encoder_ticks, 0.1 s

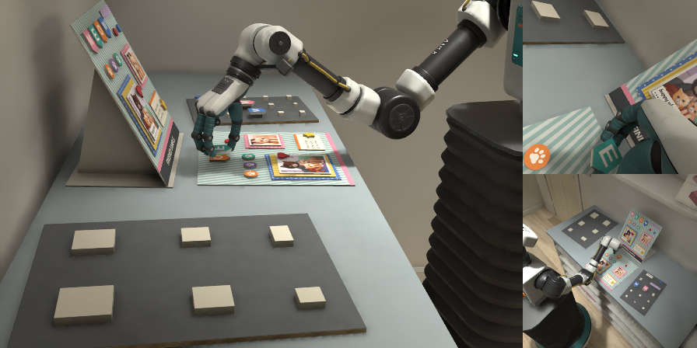R joints 45 -4 85 10 -91 -19, 635 -159 49, 0 0 -100, 91 41 0, 35, tips 16 22 124, 24 71 125, 6 72 125, -10 42 56, -22 42 51. Torso joints 273. Base. Camera 876 1026 506, -25 -89 -39, -97 25 4
2565,2001,3020,2161,1017,1829,35,16,22,124,24,71,125,6,72,125,-10,42,56,-22,42,51,273,0,0,2048

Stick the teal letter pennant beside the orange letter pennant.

2547,2004,3002,2168,1049,1818,20,15,31,123,23,67,125,6,67,123,-10,43,56,-21,41,52,273,0,0,2048
